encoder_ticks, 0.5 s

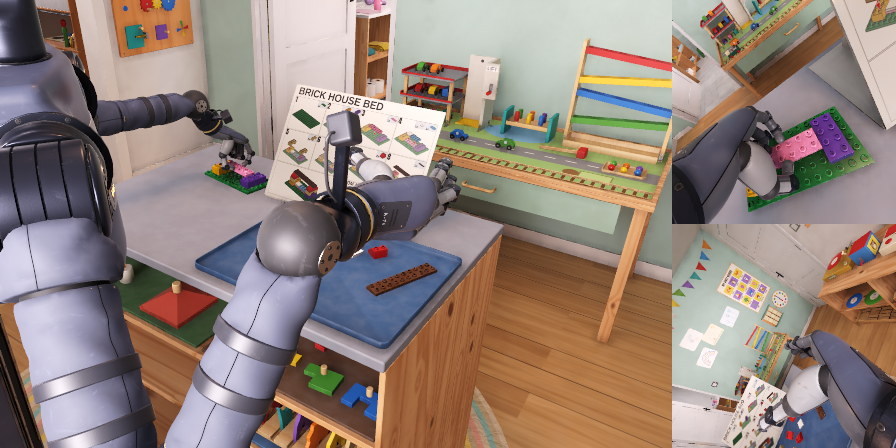R joints 0 38 30 141 73 -60 95, 443 -242 1174, 40 92 3, 90 -39 -19, 96, tips 15 -12 123, 21 106 124, 4 106 125, -13 107 122, -28 104 102. L joints -2 63 9 70 67 -52 5, 467 657 808, 2 -14 -99, -90 -44 5, 16, tips 18 -25 108, 19 -66 109, 6 -45 63, -10 -43 56, -22 -42 50. Torso joints 681. Base. Camera 123 -782 1421, 36 80 -47, 92 -40 2
2054,2478,2393,3654,2876,1363,3129,96,15,-12,123,21,106,124,4,106,125,-13,107,122,-28,104,102,2024,2762,2152,2842,2814,1457,2102,16,18,-25,108,19,-66,109,6,-45,63,-10,-43,56,-22,-42,50,681,0,0,2048

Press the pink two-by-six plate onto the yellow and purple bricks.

2054,2478,2393,3654,2876,1363,3129,96,15,-12,123,21,106,124,4,106,125,-13,107,122,-28,104,102,2023,2747,2180,2808,2887,1458,2018,1,19,-40,100,20,-52,101,6,-45,62,-10,-44,55,-21,-42,50,681,0,0,2048
